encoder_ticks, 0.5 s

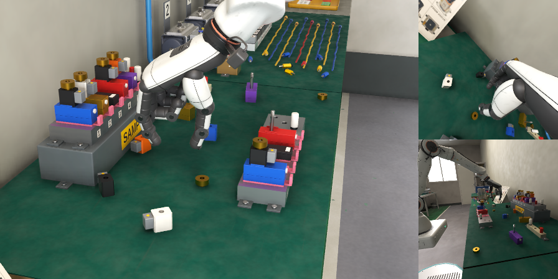R joints -35 20 93 -48 49 34, 645 317 114, 1 -15 -99, 99 12 -1, 31, tips 21 30 177, 22 103 178, 9 62 106, -14 57 94, -30 55 85. Torso joints 396. Base. Camera 350 1157 517, 24 -88 -41, -96 -27 2
1648,2279,3107,1497,2601,2437,31,21,30,177,22,103,178,9,62,106,-14,57,94,-30,55,85,396,0,0,2048

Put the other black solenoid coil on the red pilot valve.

1717,2447,2921,1751,2456,1966,31,21,30,177,22,103,178,9,62,106,-14,57,93,-30,55,85,396,0,0,2048
